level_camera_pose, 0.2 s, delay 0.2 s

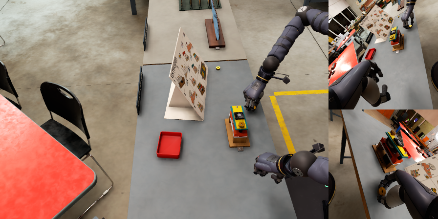R 359 1064 1074, 0 100 0, -77 0 -64, 18, tips 15 30 125, 24 62 126, 6 64 126, -10 42 56, -22 41 51. L 290 921 595, 0 100 0, 57 0 -82, 13, tips 18 -27 106, 17 -67 107, 6 -44 74, -10 -40 66, -22 -39 60. Base. Camera 1923, -5 70 71, 100 7 0
R590766518500600500423500436018t500500500i500500500m500500500r500500500l500500500 L573730399500600500557500418013t500500500i500500500m500500500r500500500l500500500 B500500500

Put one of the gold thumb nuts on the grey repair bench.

R590767519500600500423500436003t502519493i498490497m499491496l501499500 Li501500500
